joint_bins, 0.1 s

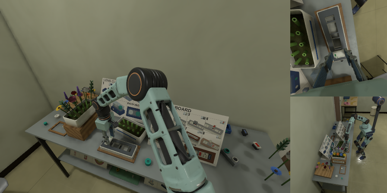R joints -12 52 26 85 -27 49 -18, 536 271 874, 1 0 -100, -90 44 -1, 44. Torso joints 382. Base. Camera 8 123 1536, 81 -11 -57, -14 -99 0

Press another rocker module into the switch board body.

128 129 128 128 128 127 128 63 128 128 128 128
